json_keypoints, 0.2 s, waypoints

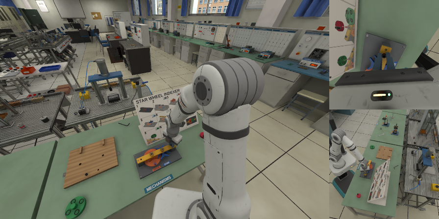R 402 168 80, 0 0 -100, -57 -82 0, 12. Base. Camera 8 161 715, 75 10 -65, 13 -99 0
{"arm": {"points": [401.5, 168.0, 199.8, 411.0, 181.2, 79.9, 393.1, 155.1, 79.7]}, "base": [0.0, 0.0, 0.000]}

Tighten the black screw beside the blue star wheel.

{"arm": {"points": [400.7, 168.2, 199.6, 410.1, 172.7, 79.6, 392.3, 163.4, 79.6]}}
